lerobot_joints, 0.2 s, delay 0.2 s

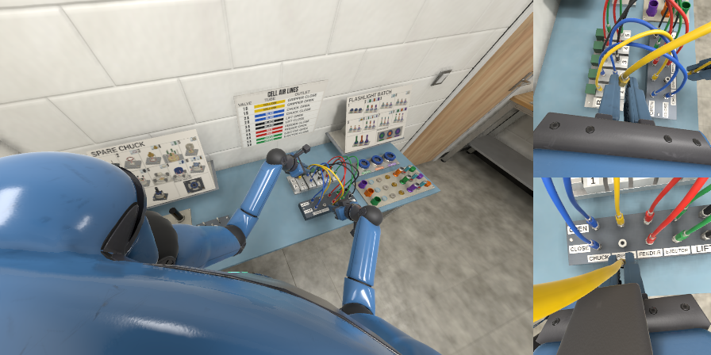R joints 0 4 98 25 -75 -46, 553 -126 967, 42 41 -81, 71 -71 1, 11. L joints -8 15 101 24 -77 137, 623 47 1090, 53 -47 -70, -76 -62 -16, 12. Torso joints 818. Base. Head 22 55. Camera 97 27 1733, 53 21 -82, 37 -93 0
{"right_j1.pos": 0.1, "right_j2.pos": 3.8, "right_j3.pos": 97.5, "right_j4.pos": 24.8, "right_j5.pos": -75.5, "right_j6.pos": -45.9, "right_grip.pos": 12, "left_j1.pos": -8.5, "left_j2.pos": 14.6, "left_j3.pos": 101.4, "left_j4.pos": 23.6, "left_j5.pos": -76.8, "left_j6.pos": 136.7, "left_grip.pos": 13, "t1.pos": 818.2, "forward.pos": 0.0, "left.pos": 0.0, "turn_left.pos": 0.0, "pan.pos": 22.0, "tilt.pos": 55.0}

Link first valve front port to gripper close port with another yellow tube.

{"right_j1.pos": -1.8, "right_j2.pos": 5.9, "right_j3.pos": 93.6, "right_j4.pos": 24.3, "right_j5.pos": -73.1, "right_j6.pos": -45.0, "right_grip.pos": 1, "left_j1.pos": -1.4, "left_j2.pos": 13.7, "left_j3.pos": 87.6, "left_j4.pos": 32.9, "left_j5.pos": -70.7, "left_j6.pos": 128.5, "left_grip.pos": 0, "t1.pos": 818.2, "forward.pos": 0.1, "left.pos": 0.0, "turn_left.pos": 0.0, "pan.pos": 21.9, "tilt.pos": 55.0}
